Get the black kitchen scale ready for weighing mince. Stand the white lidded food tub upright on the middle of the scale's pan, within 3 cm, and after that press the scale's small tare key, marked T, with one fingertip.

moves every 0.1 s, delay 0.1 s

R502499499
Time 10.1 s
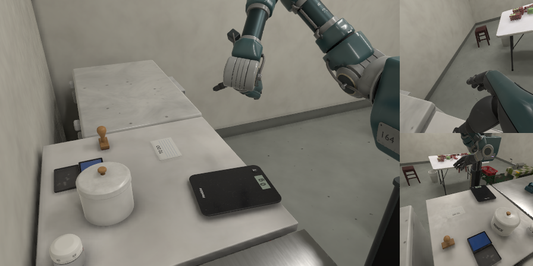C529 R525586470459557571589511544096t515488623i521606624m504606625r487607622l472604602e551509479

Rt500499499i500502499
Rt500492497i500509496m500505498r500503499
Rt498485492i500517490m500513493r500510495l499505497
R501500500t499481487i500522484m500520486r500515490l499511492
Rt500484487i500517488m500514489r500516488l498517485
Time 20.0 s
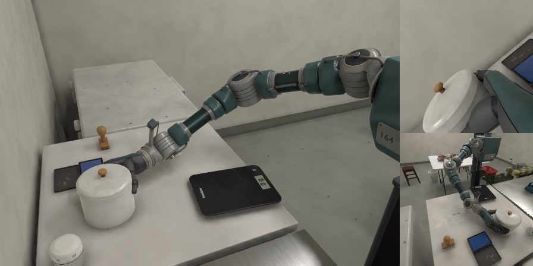C529 R441628406490512401400500510096t515482619i521614619m504614620r488613618l472607600e537592486

R503482500
R504476501500500501500
R506475500
R507479500t500519505m501493502
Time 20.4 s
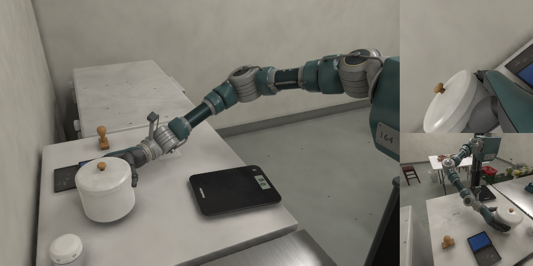C529 R442622406490513401400500510096t515482619i521614619m503614620r487613618l472607600e538589488

R506486500
R504493500
hold
R502498499
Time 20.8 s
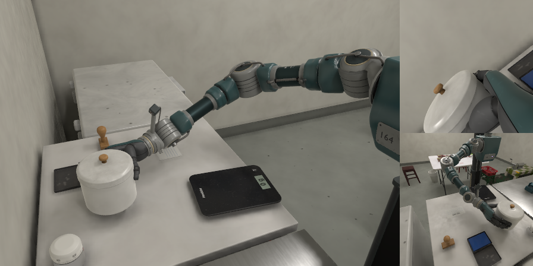C529 R443617406490513401400500510096t514481619i521614619m503614621r487612618l472607600e539586491

hold
hold
R512497502
R524495505500499500500
R537494508500498500500
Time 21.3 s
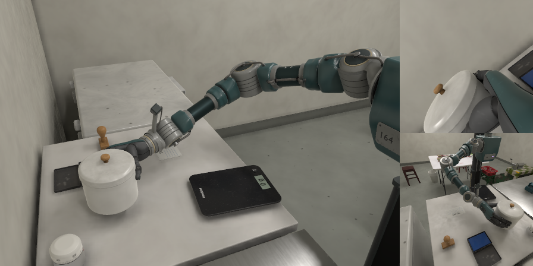C529 R447617407491513401400500509096t514481619i521614620m503614621r487612618l472607600e542586494

R545494510500497500500
R551496510500496500500
R553496510499495500500t502519505i500487504
R554496510499495500500
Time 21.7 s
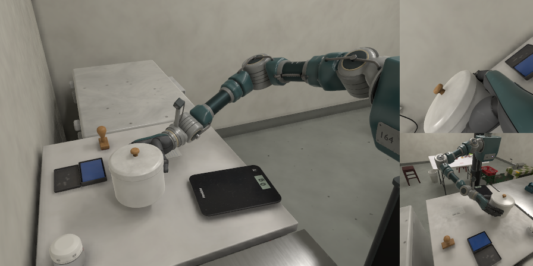C529 R464615411494513401400500506096t514481619i521614620m503614621r487612618l472607600e550584503

R554497511500495500500
R554498511500494500500
R554500511499494500500
R553501511499495500500
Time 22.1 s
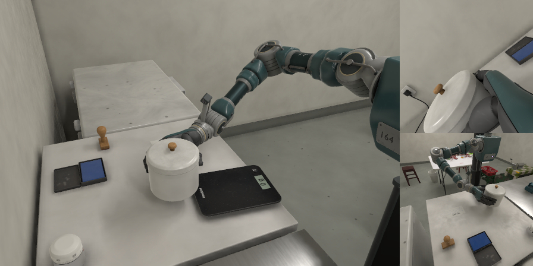C529 R485614415501513401400500499096t514481619i521613620m503614621r487612618l472607600e561576512

R552503510499496500500
R548504509500496500500
R544506509500497500500
R537509508500498500500t503518505i500488504r500495502
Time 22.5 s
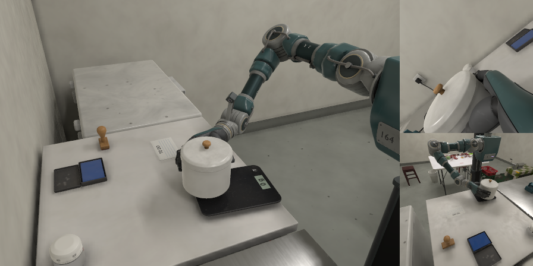C529 R505615419506513401400500494096t514481619i521613620m503614621r487612618l472607600e568564517

R531512506
R523514504499499500500
R516514502
R509513501
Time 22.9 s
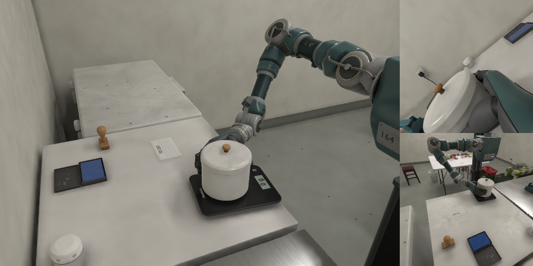C529 R516620421507512401400500493096t515481619i521613620m503613621r487612619l472607600e570560517

R504510500t500518505m500495501r501495502
R502505499
R502503499
Rr499494502
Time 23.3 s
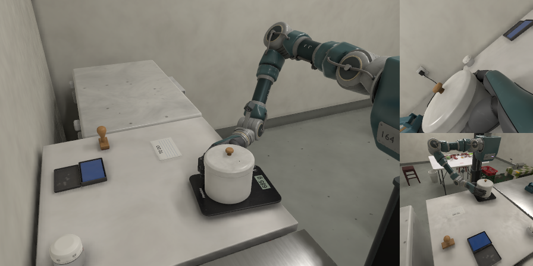C529 R517623421507511401400499493096t516481619i522613620m504613621r488612619l472607600e570562517

hold
R501499499500500500500
hold
Rt498518504m500495501r500494502
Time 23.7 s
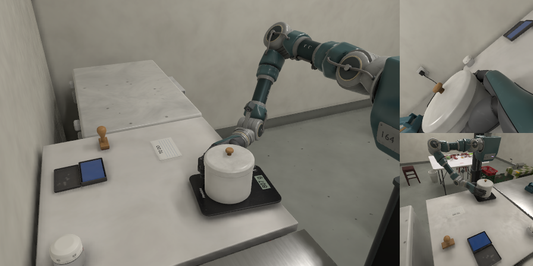C529 R517623421507511401400498493096t516481619i521613620m504613621r487611619l472607600e570562517

hold
R501499499500500500500
hold
hold
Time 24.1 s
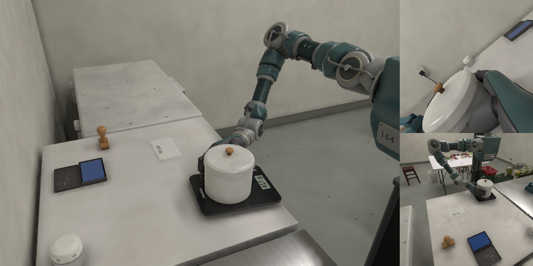C529 R517623421507511401400498493096t516481619i521613619m504614621r487612619l472607600e570562517

Rt497517504r501493502
hold
hold
hold
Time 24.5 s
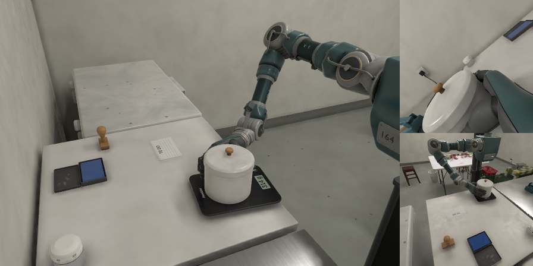C529 R517623421507511401400499493096t516481619i521613620m504614621r487611619l472607600e570562517

hold
hold
Rt497509503i500493503m500497501r500496501
Rt500501500i500499500m500499500r500499500
